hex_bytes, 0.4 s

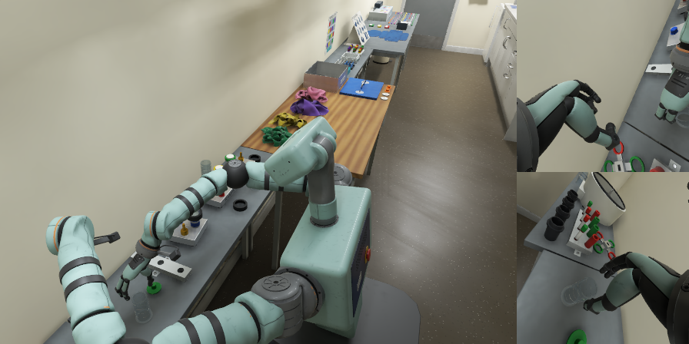R -320 843 659, 0 100 0, -78 0 -63, 55, tips 12 5 105, 18 74 106, 4 73 105. L -416 688 611, 0 100 0, 64 0 -76, 29, tips 13 -11 91, 13 -68 92, 5 -36 62. Base. Camera 1764, 1 56 83, 100 -2 0

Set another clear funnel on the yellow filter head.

83384487B8077FB7E74FB800800800800800800800800800800800800800800800A54800800800800800800800800800800800800
